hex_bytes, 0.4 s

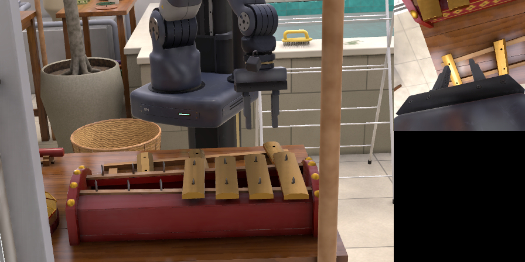R 122 463 1334, 1 99 -17, -100 0 -6, 47. Base. Camera 585, -2 34 94, 100 5 0

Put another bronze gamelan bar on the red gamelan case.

5926449BF8078087BB922800800800
